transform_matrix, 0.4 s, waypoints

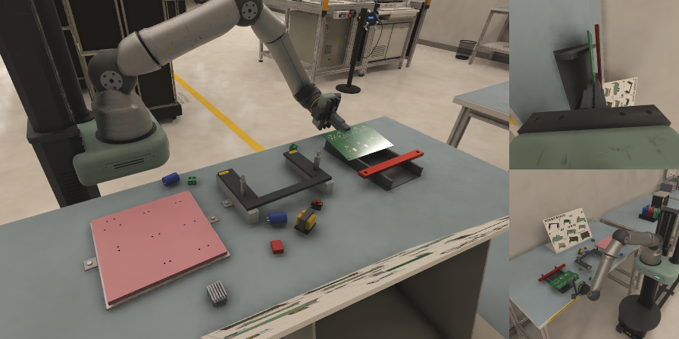R 616 -290 55, -2 -98 -21, 0 -21 98, 2. Base. Camera -47 -851 460, 43 70 -56, 86 -51 2
matrix: 1.000 -0.004 -0.022 0.616 -0.023 -0.213 -0.977 -0.290 -0.001 0.977 -0.213 0.055; gripper: 0.002
base: 0.000 0.000 0.000

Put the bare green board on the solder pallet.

matrix: 1.000 -0.005 -0.023 0.616 -0.023 -0.216 -0.976 -0.290 0.000 0.976 -0.216 0.078; gripper: 0.000
